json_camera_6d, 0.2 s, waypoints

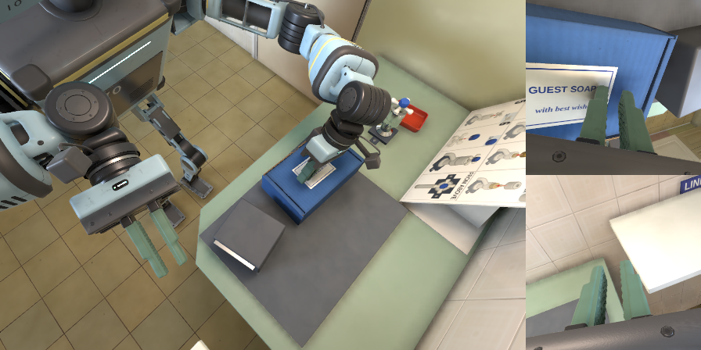R -116 106 339, 52 85 -4, -83 50 -25, 15. L 98 2 632, -39 62 69, -68 31 -66, 13. Base. Camera 672, 3 -43 -90
{"right": {"position": [-0.116, 0.106, 0.339], "rotation": [0.195, -0.159, -0.968, -0.832, 0.495, -0.249], "gripper": 0.015}, "left": {"position": [0.098, 0.002, 0.632], "rotation": [0.626, 0.721, -0.299, -0.678, 0.314, -0.664], "gripper": 0.013}, "base": [0.000, 0.000, 0.000]}

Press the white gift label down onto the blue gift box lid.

{"right": {"position": [-0.115, 0.107, 0.340], "rotation": [0.194, -0.160, -0.968, -0.831, 0.498, -0.249], "gripper": 0.015}, "left": {"position": [0.105, -0.004, 0.629], "rotation": [0.627, 0.722, -0.291, -0.673, 0.315, -0.669], "gripper": 0.013}, "base": [0.000, 0.000, 0.000]}
